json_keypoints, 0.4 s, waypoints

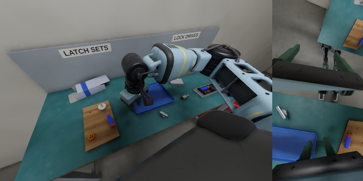R 424 -147 72, 1 -1 -100, -28 96 -1, 36. L 403 338 274, 0 0 -100, 0 -100 0, 110. Base. Head -28 46. Camera 206 -37 429, 62 -32 -72, -46 -89 0
{"right": {"points": [423.4, -146.2, 191.6, 432.0, -174.1, 71.8, 416.1, -120.4, 71.3]}, "left": {"points": [402.8, 337.8, 393.9, 402.8, 273.0, 273.8, 402.8, 403.0, 274.0]}, "base": [0.0, 0.0, 0.000], "head": [-0.482, 0.798]}

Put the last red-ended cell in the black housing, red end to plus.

{"right": {"points": [435.7, -22.5, 178.9, 439.2, -50.9, 59.0, 433.9, 4.9, 58.8]}, "left": {"points": [402.8, 338.0, 393.9, 402.9, 273.1, 273.8, 402.9, 403.1, 273.9]}, "base": [-0.1, -0.1, 0.000]}
